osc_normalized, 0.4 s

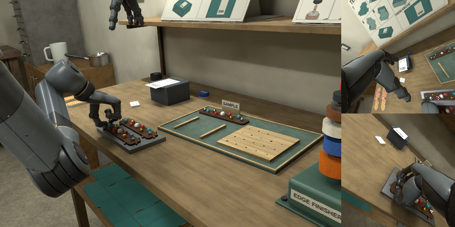R 517 -64 24, 4 -2 -100, 95 -32 5, 0, tips 18 34 107, 25 57 109, 6 44 67, -13 42 60. L 619 -94 323, 0 0 -100, -100 0 0, 96, tips 17 13 122, 29 -106 123, 6 -107 125, -18 -107 121. Camera -114 -773 392, 75 56 -35, 57 -82 -8

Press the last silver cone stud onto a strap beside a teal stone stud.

[0.001, -0.002, -0.025, 0.000, 0.000, 0.000, 1.00, -0.004, 0.008, -0.002, -0.006, -0.007, -0.003, 0.000, 0.000, 0.000, 0.000, 0.000, 0.000, 0.000, 0.000, 0.000, 0.000, 0.000, 0.000, -1.00, 0.000, 0.000, 0.000, 0.000, 0.000, 0.000, 0.000, 0.000, 0.000, 0.000, 0.000, 0.000]
